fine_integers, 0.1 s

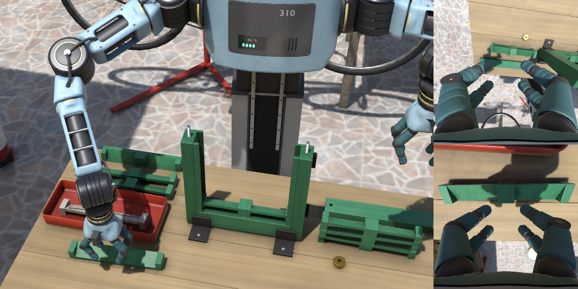R 490 -351 835, 0 0 -100, 7 100 0, 41, tips 18 -29 131, 19 29 131, -19 29 131, -19 -29 131. L 403 315 1141, 1 0 -100, 0 -100 0, 43, tips 19 29 131, 19 -29 131, -19 -29 131, -19 29 131. Base. Camera 1285 12 1987, -71 -9 -69, -11 99 -2
48993,-35102,83532,-1118,-31376,48,4124,1850,-2862,13099,1857,2882,13082,-1857,2871,13110,-1857,-2878,13100,40264,31548,114084,31387,-8,91,4271,1889,2950,13063,1857,-2941,13091,-1857,-2851,13113,-1857,2851,13104,0,0,0

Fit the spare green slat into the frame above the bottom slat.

49042,-34979,79997,-1113,-31450,17,4143,1850,-2858,13103,1857,2874,13083,-1857,2800,13098,-1857,-2822,13089,40308,31555,114064,31391,-8,72,4270,1893,2940,13064,1857,-2913,13089,-1857,-2835,13074,-1857,2861,13110,-6,1,0
